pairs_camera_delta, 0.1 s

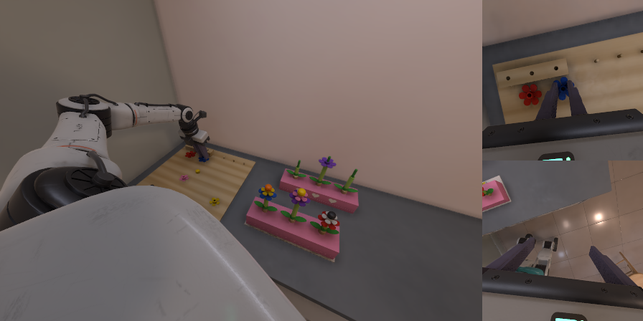R 384 221 65, 0 77 64, 63 50 -60, 128. L -186 -25 843, 13 59 80, 88 30 -36, 22. Base. Head 51 40. Camera 551, 0 -77 -64

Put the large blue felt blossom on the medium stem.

R: position x=+0 y=+0 z=+0 | L: position x=+0 y=+1 z=+1 rotation rx=+0.1 ry=+0.0 rz=+0.0 grip=-3 | base forward=+0 left=+0 turn_left=+0.0
